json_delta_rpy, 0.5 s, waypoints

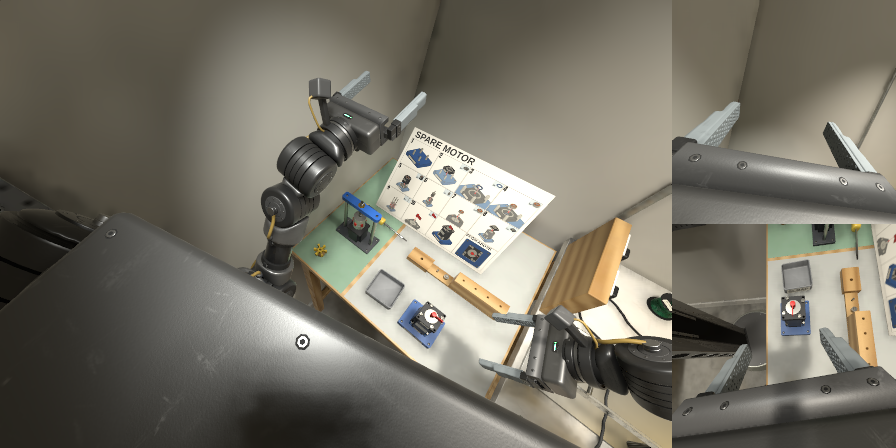R 312 -221 227, 6 57 -82, 99 -11 0, 90. L 544 138 522, 93 -30 20, -32 -95 7, 110. Base. Camera 112 30 767, 48 24 -85, 44 -90 0

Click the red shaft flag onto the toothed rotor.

{"done": true}
